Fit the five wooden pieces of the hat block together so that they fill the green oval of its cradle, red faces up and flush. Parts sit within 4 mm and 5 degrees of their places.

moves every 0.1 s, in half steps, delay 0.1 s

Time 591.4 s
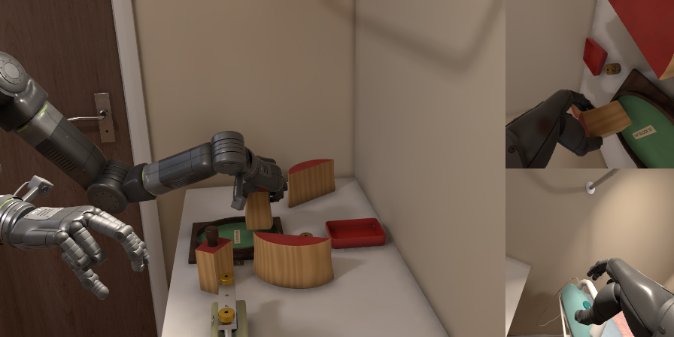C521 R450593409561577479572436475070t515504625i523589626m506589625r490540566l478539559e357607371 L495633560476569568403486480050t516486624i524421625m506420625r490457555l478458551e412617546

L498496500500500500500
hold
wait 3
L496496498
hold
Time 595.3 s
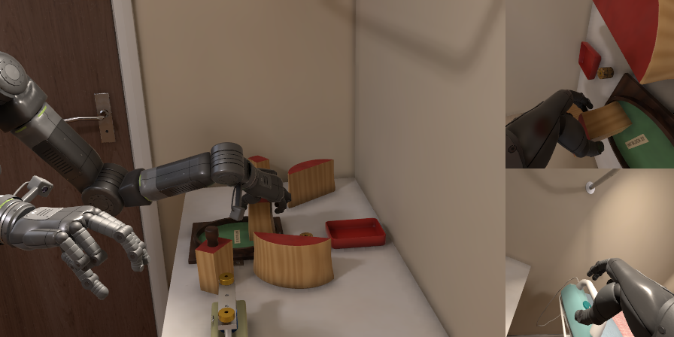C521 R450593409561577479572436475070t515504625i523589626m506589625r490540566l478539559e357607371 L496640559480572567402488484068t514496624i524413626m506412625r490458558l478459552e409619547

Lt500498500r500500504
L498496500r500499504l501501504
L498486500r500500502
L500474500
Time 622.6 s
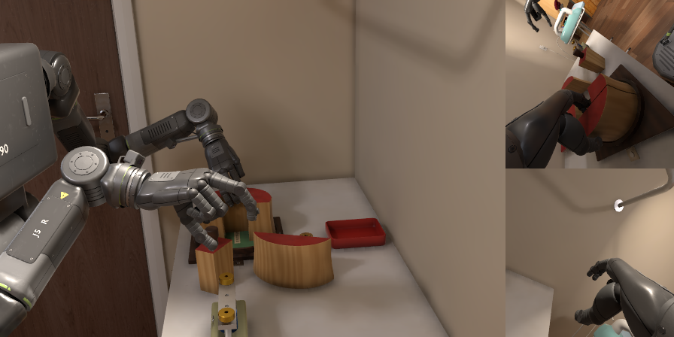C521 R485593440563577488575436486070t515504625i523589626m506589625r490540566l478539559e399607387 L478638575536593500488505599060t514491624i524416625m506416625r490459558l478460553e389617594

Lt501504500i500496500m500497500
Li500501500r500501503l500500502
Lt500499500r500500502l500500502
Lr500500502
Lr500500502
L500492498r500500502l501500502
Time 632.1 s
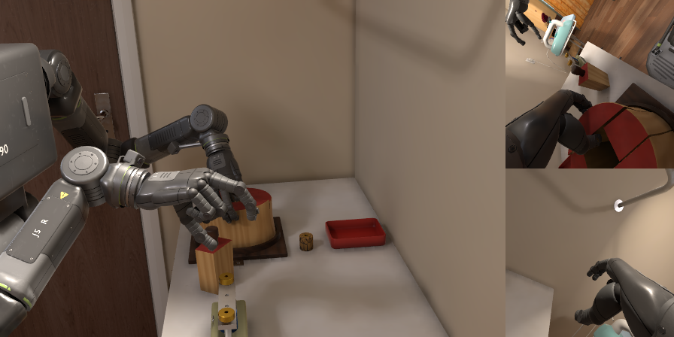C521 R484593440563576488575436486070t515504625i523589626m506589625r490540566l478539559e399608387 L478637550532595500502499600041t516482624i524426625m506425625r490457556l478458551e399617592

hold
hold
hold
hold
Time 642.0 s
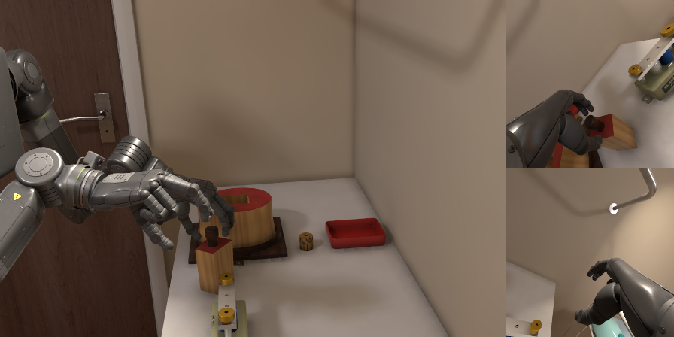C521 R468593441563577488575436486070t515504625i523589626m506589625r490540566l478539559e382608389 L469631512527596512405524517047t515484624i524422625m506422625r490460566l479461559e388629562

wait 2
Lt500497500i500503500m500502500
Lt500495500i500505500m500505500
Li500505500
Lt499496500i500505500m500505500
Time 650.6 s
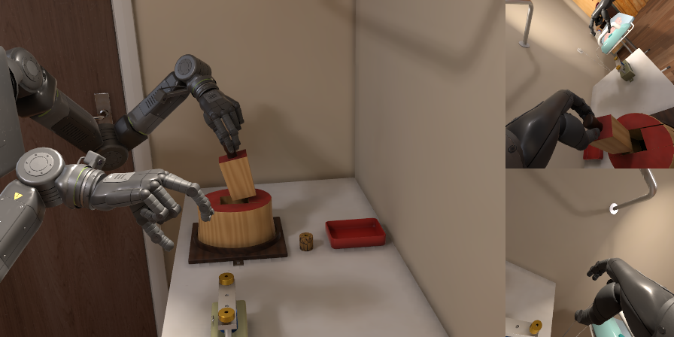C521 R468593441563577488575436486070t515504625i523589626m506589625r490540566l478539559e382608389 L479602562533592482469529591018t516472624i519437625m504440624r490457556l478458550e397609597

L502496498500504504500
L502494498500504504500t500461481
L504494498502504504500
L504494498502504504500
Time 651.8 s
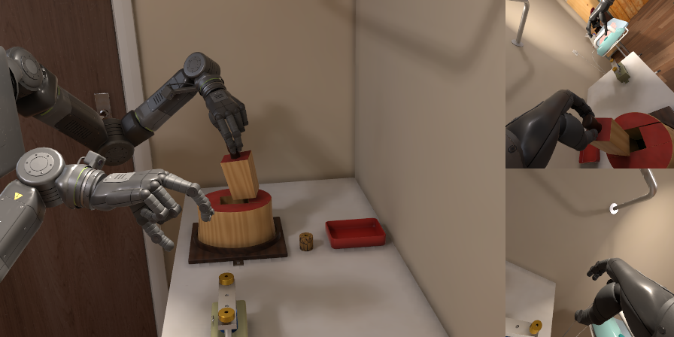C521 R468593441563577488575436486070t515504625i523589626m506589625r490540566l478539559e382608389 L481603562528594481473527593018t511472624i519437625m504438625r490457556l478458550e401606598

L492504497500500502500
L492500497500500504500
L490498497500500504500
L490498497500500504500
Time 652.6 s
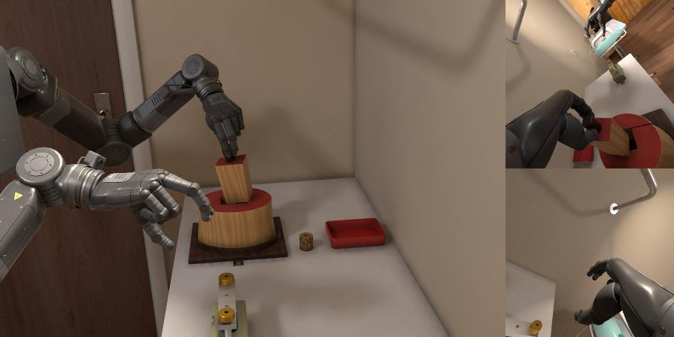C521 R468593441563577488575436486070t515504625i523589626m506589625r490540566l478539559e382608389 L478604562523595481472525593018t511471624i519437625m504438625r490457556l478458550e400606598

L498496498500500500500
L498496500502500498500
hold
hold
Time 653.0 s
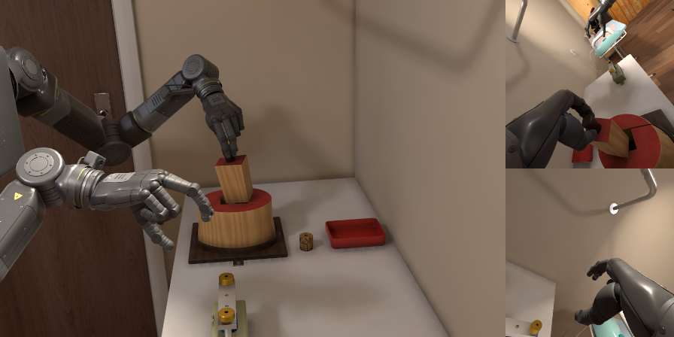C521 R468593441563577488575436486070t515504625i523589626m506589625r490540566l478539559e382608389 L477604562523596481472525592018t510471623i519437625m505438625r490457556l478458550e400606598

hold
Lt507462483m501518491
hold
L498494498
L498488498
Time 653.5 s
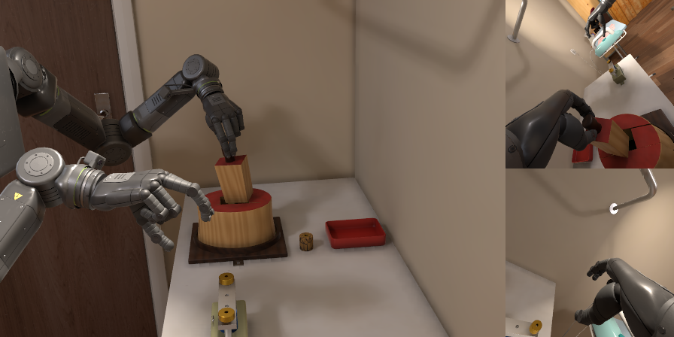C521 R468593441563577488575436486070t515504625i523589626m506589625r490540566l478539559e382608389 L477604562522596481472525592019t510472624i520438625m507438625r490457556l478458550e400606598

L502484498
L506484497500500496500
L510488499499500494500t508461482i501521491
L512488499501498492500
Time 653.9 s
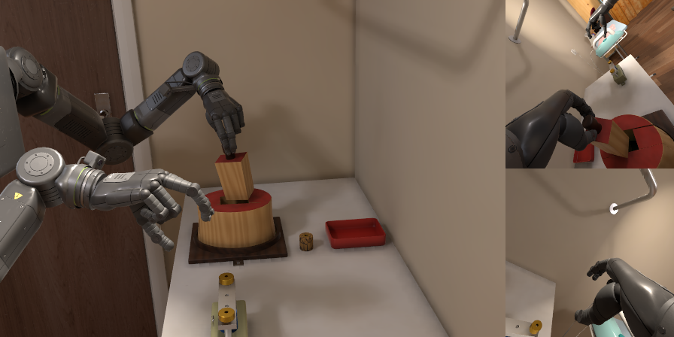C521 R468593441563577488575436486070t515504625i523589626m506589625r490540566l478539559e382608389 L478602562524595481472526592019t510472624i520438625m507438625r490457556l478458550e401605598

L508492499501498494500
L504494498500500496500t509461482i495516494m497519491
hold
L500496498500500498500t512461482
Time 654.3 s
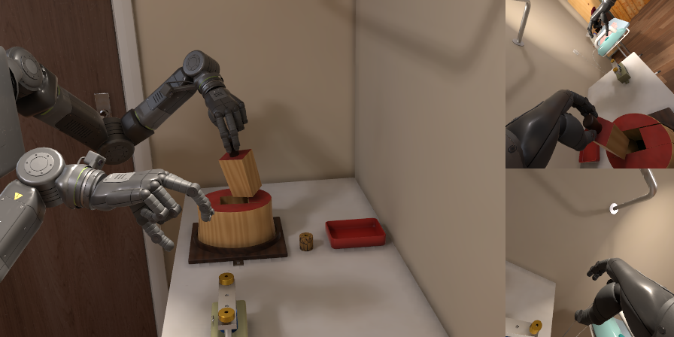C521 R468593441563577488575436486070t515504625i523589626m506589625r490540566l478539559e382608389 L480601562527594481472527592017t509471623i525440625m507438625r490457556l478458550e402606598

Li496518492
hold
Li496520491m500517492
L498496498500498500500
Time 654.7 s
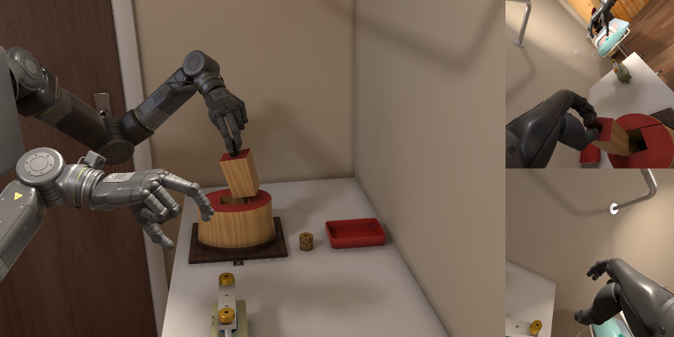C521 R468593441563577488575436486070t515504625i523589626m506589625r490540566l478539559e382608389 L481601562528594481472527592018t514471624i524438625m505439625r490457556l478458550e402606598

L498496496500496502500
L498496496498494502500
L498496498498494502500
L498498498496492502500i497522491
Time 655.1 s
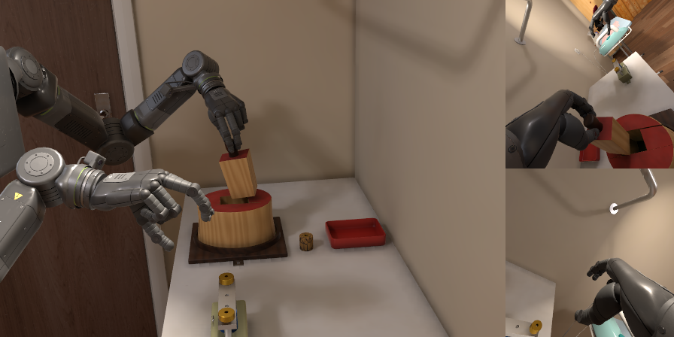C521 R468593441563577488575436486070t515504625i523589626m506589625r490540566l478539559e382608389 L480601562527594481469528591018t515472624i523437625m506439625r490457556l478458550e401606598

L500496498494486503500
L500496498494484503500
L498496496495482505500
L498498496495484505500
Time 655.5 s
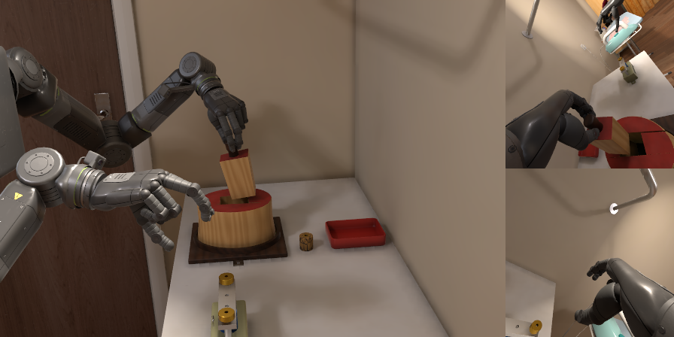C521 R468593441563577488575436486070t515504625i523589626m506589625r490540566l478539559e382608389 L480601562527594480460530586018t516472624i522437625m506440625r490457556l478458550e399608597

L500496498494484503500
L498496498494486503500
L498498496494486503500
L498496496494488503500
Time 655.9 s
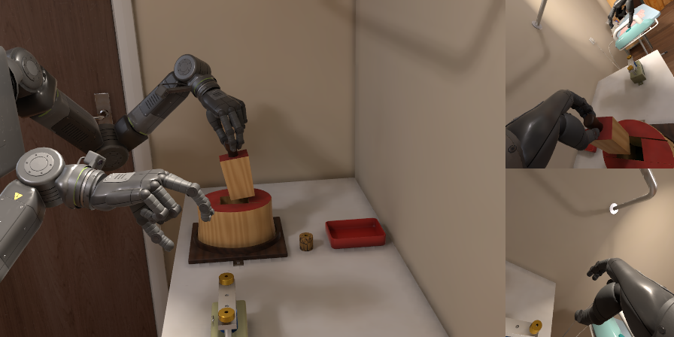C521 R468593441563577488575436486070t515504625i523589626m506589625r490540566l478539559e382608389 L480601562527594479450532581018t516472624i522437625m506440625r490457556l478458550e397609596

L500496498496490502500
L500498498498492500500t504461482m499515493
L498498498498492500500
hold
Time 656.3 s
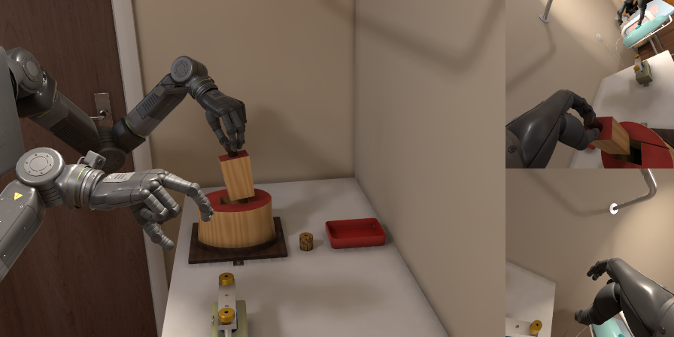C521 R468593441563577488575436486070t515504625i523589626m506589625r490540566l478539559e382607389 L480601561527594478444534575018t516472624i522437625m505440625r490457556l478458550e396611596

L500496498498498500500
L500500498
L500504498
L498506498
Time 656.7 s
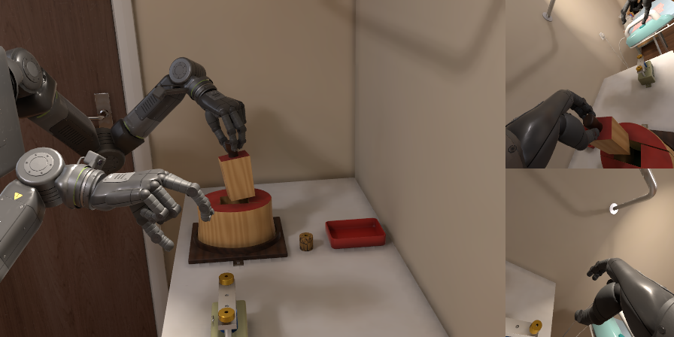C521 R468593441563577488575436486070t515504625i523589626m506589625r490540566l478539559e382608389 L480601561527594477442535573018t515471624i522437625m503440625r490457556l478458550e395611595

L496506498
L494506497t503461482i499523490m502514493
L494504497500500502500
L492502497500500504500
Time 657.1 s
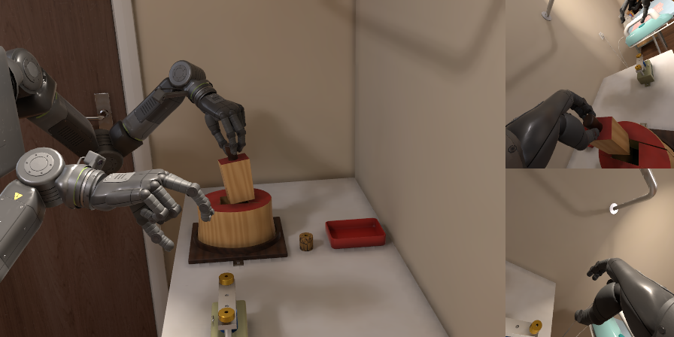C521 R468593441563577488575436486070t515504625i523589626m506589625r490540566l478539559e382608389 L480603561527594477442535573017t513471624i526438625m505440625r490457556l478458550e394612595

L490500499500500504500t507462482i493518492m499516492
L490498499500500504500
L492498497500500504500t512463483i493517493m499518491
L494500497498500504500i495520492m501517492
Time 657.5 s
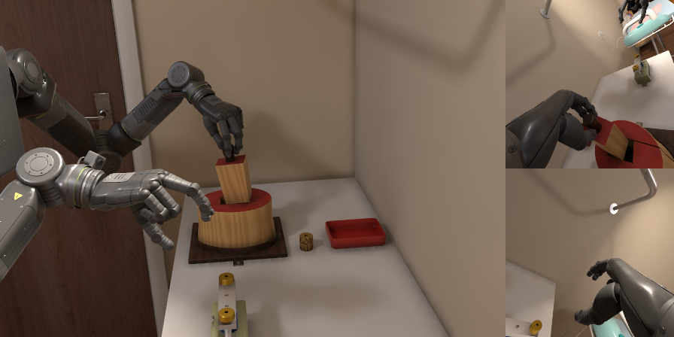C521 R468593441563577488575436486070t515504625i523589626m506589625r490540566l478539559e382608389 L478604561524594477441533573016t509470623i526439625m504439625r490457556l478458550e393612595

L496502498499500506500
L498504498i495523490m503514493
L502506498500500504500
L502506498
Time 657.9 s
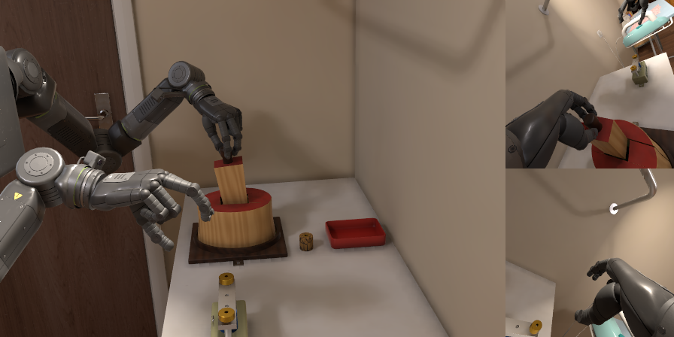C521 R468593441563577488575436486070t515504625i523589626m506589625r490540566l478539559e382607389 L477605561521595477439531573016t513470624i526437626m504440625r490457556l478458550e393612596

L500502498500500502500
hold
hold
L504504500498500502500
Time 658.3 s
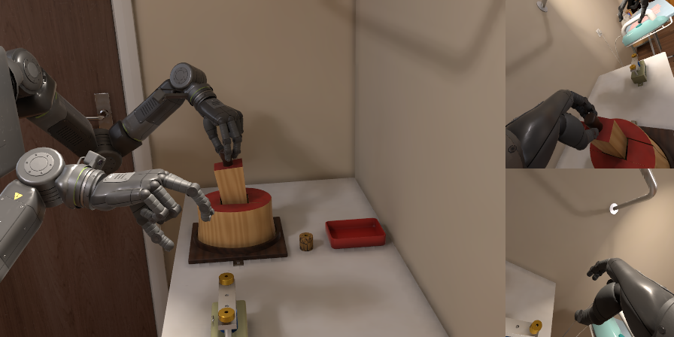C521 R468593441563577488575436486070t515504625i523589626m506589625r490540566l478539559e382608389 L477606561519595477439530573016t514470624i527437626m506440625r490457556l478458550e393612596

L510514501499500506500
L512524501499500508500
L510530501499500508500t508463482i493524489m499515492
L506540499
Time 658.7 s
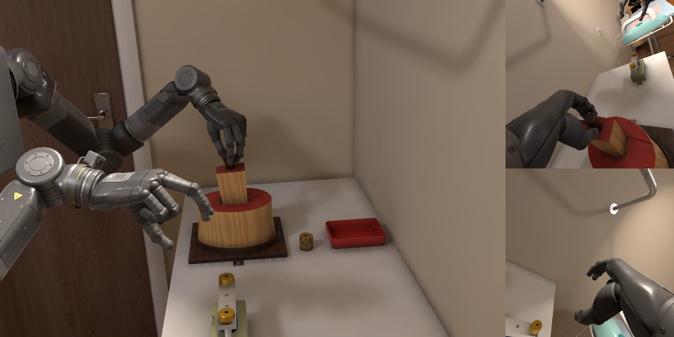C521 R468593441563577488575436486070t515504625i523589626m506589625r490540566l478539559e382608389 L479610562515596477438527573016t514470624i526437626m506440625r490457556l478458550e395612595

L502546498e486518484
L498548498i502526489m500513495e482522482
L498546498
L500542498
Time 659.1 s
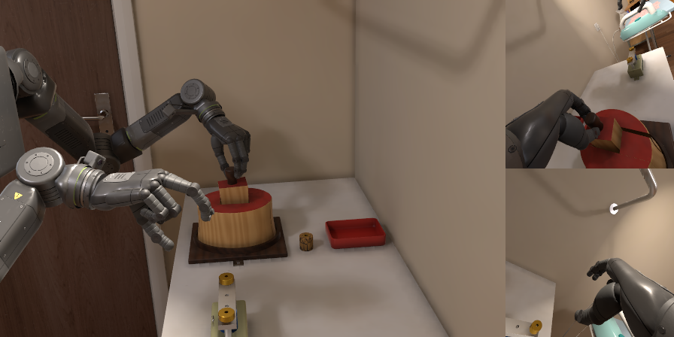C521 R468593441563577488575436486070t515504625i523589626m506589625r490540566l478539559e382608389 L480621562513596476437527573016t517470624i516436625m505442624r490457556l478458550e392615592

L502532498t504463482i504527488m500512494
L500524496
L498516496
L498508496t503463482
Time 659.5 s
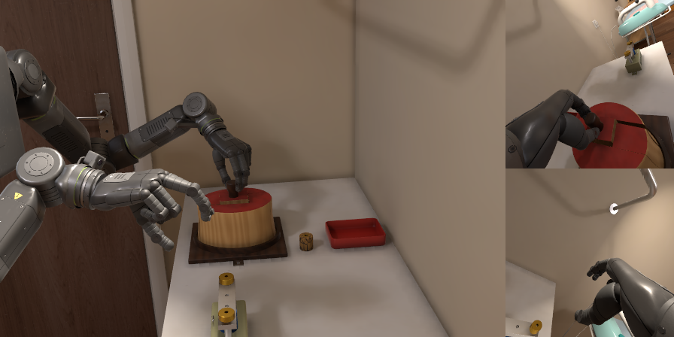C521 R468593441563577488575436486070t515504625i523589626m506589625r490540566l478539559e382608389 L480628562513596477437527573016t516471624i517436625m506442624r490457556l478458550e390617591

L500502496
hold
L500498498
hold
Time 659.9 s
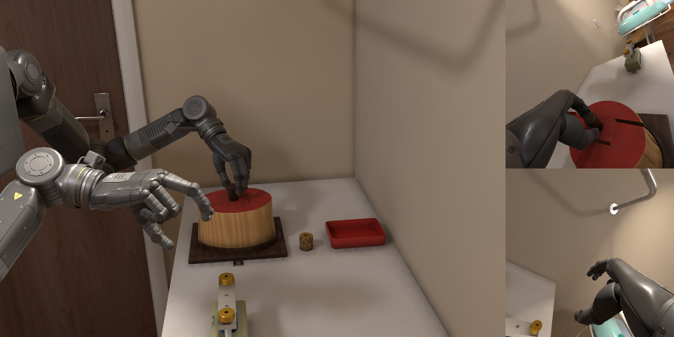C521 R468593441563577488575436486070t515504625i523589626m506589625r490540566l478539559e382608389 L480629562513596476437527573016t516471624i517436625m506441624r490457556l478458550e389617591

Lt502463482i503527488
hold
L500498496
L498500496
L498500496
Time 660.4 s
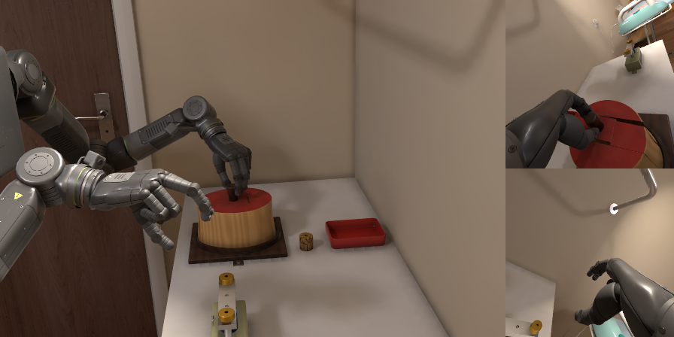C521 R468593441563577488575436486070t515504625i523589626m506589625r490540566l478539559e382608389 L480629562514596477437527573016t516470624i520436626m506442624r490457556l478458550e389617591

Lt501464483i500526489m499511495
hold
Lt502462482i498528488m499510496
Lt506478489i498511496m500512494
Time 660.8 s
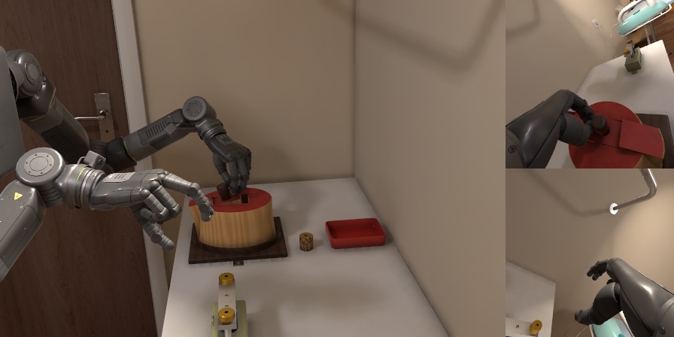C521 R468593441563577488575436486070t515504625i523589626m506589625r490540566l478539559e382608389 L480629562514596476437527573000t512453618i522451621m505447622r490457556l478458550e389617591

Lm500514493
Lt507479489i498510496
Lt506484492i500508497m498511494r500500501l500500501
Lt504505502i502491502m501494500r500502504l501501503
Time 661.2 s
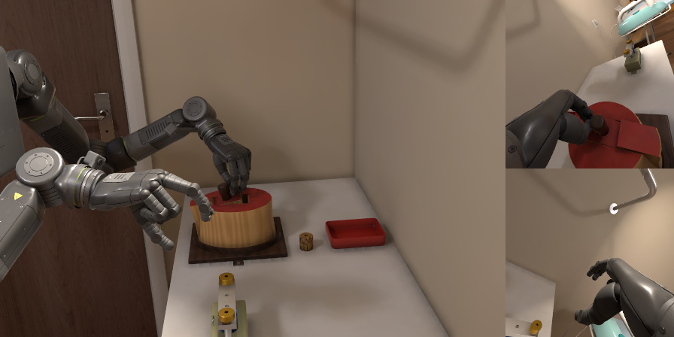C521 R468593441563577488575436486070t515504625i523589626m506589625r490540566l478539559e382608389 L480629562514596476437527573000t513452618i522451622m505447623r490457556l478458551e389617591

Lt502528505i503478503m501480502r500503508l501502507
Lt502534506i502476503m500475503r500502505l501502505
Lt501536504i501478501m500480502
Lt502526500r500500502l500500502
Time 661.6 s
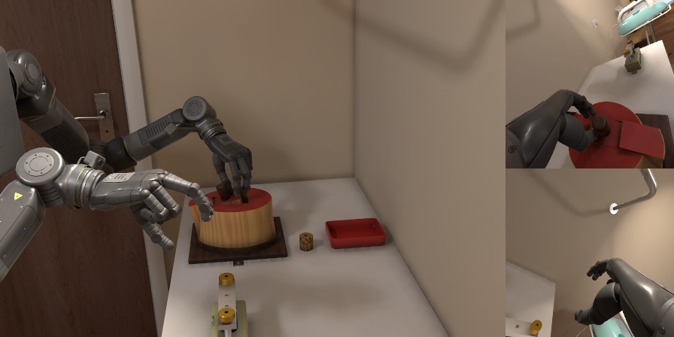C521 R468593441563577488575436486070t515504625i523589626m506589625r490540566l478539559e382608389 L480629562514596476437527573033t514475623i524429626m506425625r490460562l479460556e389617591

Lt502520499l500500502
Lt501514499r500500502
Lt499497501r500500502l500500501
Lt499490501l500500501
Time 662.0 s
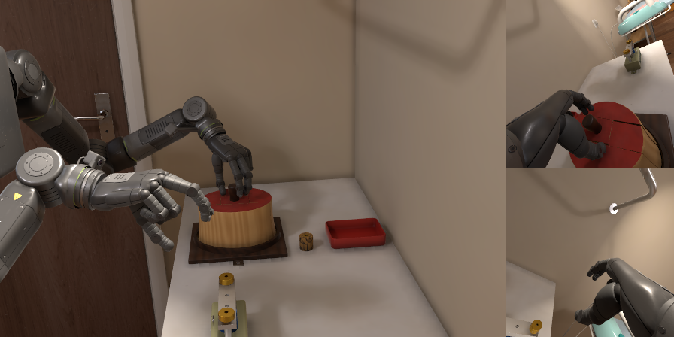C521 R468593441563577488575436486070t515504625i523589626m506589625r490540566l478539559e382608389 L480629562514596476437527573063t516498623i524420625m506420625r490460565l479460558e389617591

Lt499489501
hold
hold
hold
hold
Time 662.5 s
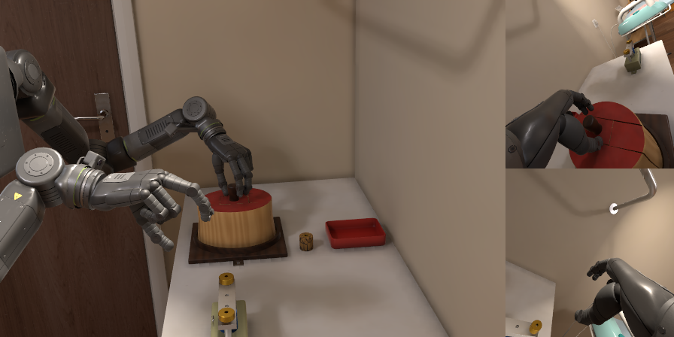C521 R468593441563577488575436486070t515504625i523589626m506589625r490540566l478539559e382608389 L480629562514596476437527573052t515487625i524420625m506420625r490460566l478460559e389617591

L500496498
L500490498
L500480498
L500464500
L500446500
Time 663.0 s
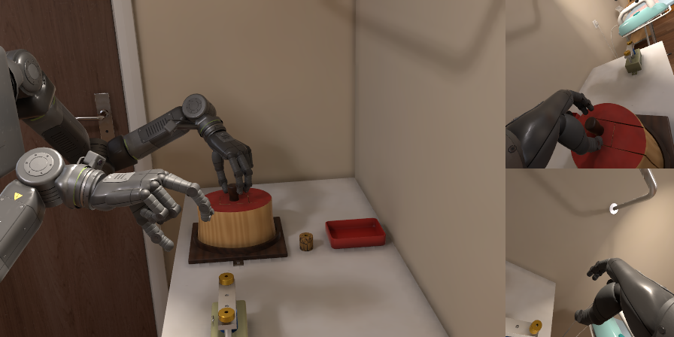C521 R468593441563577488575436486070t515504625i523589626m506589625r490540566l478539559e382608389 L480625562514596476437527573052t515487625i524420625m506420625r490460566l478460559e390616592

L500438498
L498436498
L498446498
L500458498
